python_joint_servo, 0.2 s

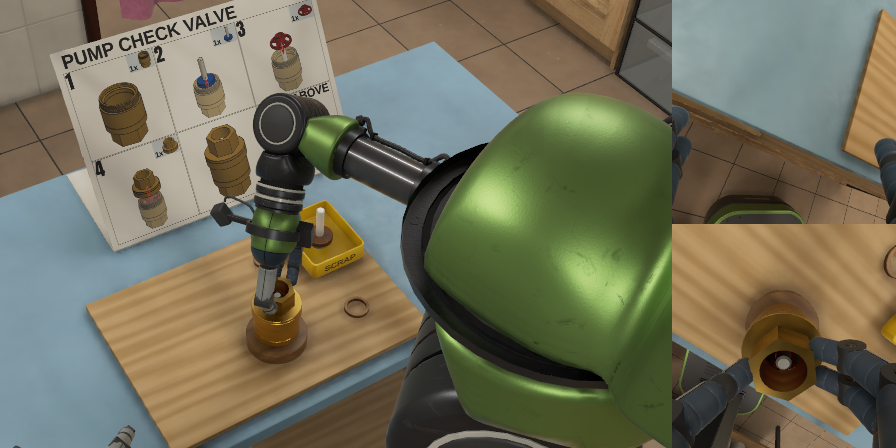R joints -7 25 64 37 -102 73, 578 -92 116, 0 -2 -100, 47 -88 2, 36, tips 0 -27 144, 12 25 146, -12 26 146. L joints 26 -1 84 67 -85 53, 533 256 101, 53 -27 -81, 6 -93 35, 126, tips 0 75 145, 12 -74 147, -12 -74 147. Torso joints 829. Camera -38 517 1128, 46 -53 -71, -73 -68 4
right.servo_j([-0.130, 0.433, 1.118, 0.646, -1.782, 1.277])
right.gripper.move(0.036)
right.move_thumb(0.000, -0.027, 0.144)
right.move_index(0.012, 0.025, 0.146)
right.move_middle(-0.012, 0.026, 0.146)
left.servo_j([0.454, -0.018, 1.469, 1.175, -1.480, 0.934])
left.gripper.move(0.126)
left.move_thumb(0.000, 0.075, 0.145)
left.move_index(0.012, -0.074, 0.147)
left.move_middle(-0.012, -0.074, 0.147)
torso.move(0.829)

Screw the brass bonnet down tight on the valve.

right.servo_j([-0.122, 0.297, 1.320, 0.666, -1.432, 1.818])
right.gripper.move(0.021)
right.move_thumb(0.000, -0.006, 0.137)
right.move_index(0.012, 0.009, 0.141)
right.move_middle(-0.012, 0.008, 0.141)
left.servo_j([0.453, -0.016, 1.467, 1.174, -1.479, 0.934])
